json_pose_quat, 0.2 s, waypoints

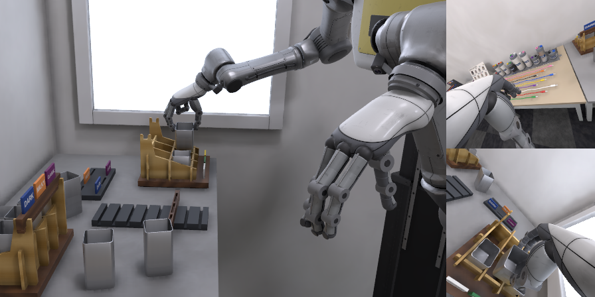R 198 -707 166, -12 -18 -98, 85 -52 -1, 52, tips 13 16 134, 26 83 135, 7 83 135, -11 47 60. L 444 199 322, 0 0 -100, -100 0 0, 104, tips 9 10 133, 25 -112 135, 6 -113 135, -11 -113 131. Base. Camera 852 540 560, -51 -80 -31, -85 53 4
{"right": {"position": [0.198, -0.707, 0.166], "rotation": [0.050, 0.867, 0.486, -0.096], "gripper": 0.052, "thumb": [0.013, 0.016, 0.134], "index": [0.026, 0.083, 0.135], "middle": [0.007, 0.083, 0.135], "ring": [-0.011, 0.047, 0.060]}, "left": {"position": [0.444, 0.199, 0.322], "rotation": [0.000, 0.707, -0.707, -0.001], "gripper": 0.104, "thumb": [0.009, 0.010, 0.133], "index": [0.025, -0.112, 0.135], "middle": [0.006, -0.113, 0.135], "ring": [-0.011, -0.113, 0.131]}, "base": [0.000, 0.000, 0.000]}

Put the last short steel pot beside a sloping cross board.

{"right": {"position": [0.200, -0.707, 0.158], "rotation": [0.050, 0.867, 0.486, -0.097], "gripper": 0.037, "thumb": [0.013, 0.039, 0.130], "index": [0.024, 0.072, 0.133], "middle": [0.007, 0.071, 0.132]}, "left": {"position": [0.445, 0.199, 0.322]}}
